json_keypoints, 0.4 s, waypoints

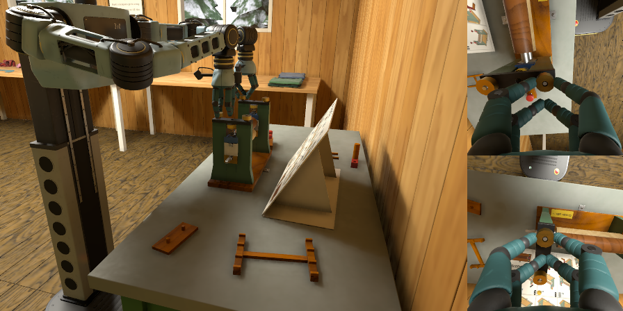R 470 52 245, 0 0 -100, -12 99 0, 21, tips 19 -18 131, 19 19 131, -19 7 127, -19 -4 127. L 452 368 244, 0 0 -100, -100 9 0, 20, tips 19 18 131, 19 -18 131, -19 -7 127, -19 5 127. Base. Camera 778 -890 481, -26 90 -36, 96 28 1
{"right": {"points": [469.0, 51.6, 365.2, 472.1, 31.9, 245.1, 467.0, 72.1, 245.3], "thumb": [18.7, -18.2, 131.1], "index": [18.6, 18.5, 131.1], "middle": [-18.6, 6.7, 127.2], "ring": [-18.6, -4.4, 127.0]}, "left": {"points": [451.9, 368.4, 364.2, 431.6, 370.3, 244.2, 471.5, 366.6, 244.1], "thumb": [18.9, 17.8, 130.6], "index": [18.6, -18.5, 130.8], "middle": [-18.6, -6.6, 126.7], "ring": [-18.6, 4.5, 126.8]}, "base": [0.0, 0.0, 0.000]}

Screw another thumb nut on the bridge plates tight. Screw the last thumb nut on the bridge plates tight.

{"right": {"points": [469.8, 49.2, 365.3, 468.8, 36.1, 245.2, 472.0, 62.6, 245.3], "thumb": [19.1, -0.7, 124.1], "index": [18.6, -7.8, 119.1], "middle": [-18.6, -5.9, 120.3], "ring": [-18.6, 7.8, 120.0]}, "left": {"points": [456.2, 368.5, 364.4, 443.4, 372.8, 244.5, 468.2, 364.1, 244.4], "thumb": [18.7, 1.1, 124.0], "index": [18.6, 6.5, 120.0], "middle": [-18.6, 5.5, 121.0], "ring": [-18.6, -7.1, 120.7]}, "base": [-0.1, -0.6, 0.001]}
